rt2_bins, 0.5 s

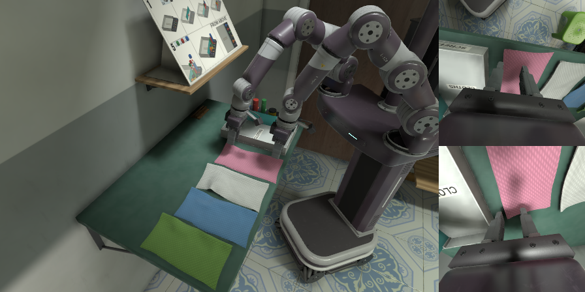R 531 -139 61, 14 -6 -99, 69 72 5, 36. L 398 -9 62, 9 -2 -100, 70 71 5, 36. Base. Camera 815 638 704, -21 -74 -64, -96 29 -1

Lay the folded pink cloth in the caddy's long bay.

0 126 124 107 128 128 126 157 126 122 107 127 128 127 157 128 128 128
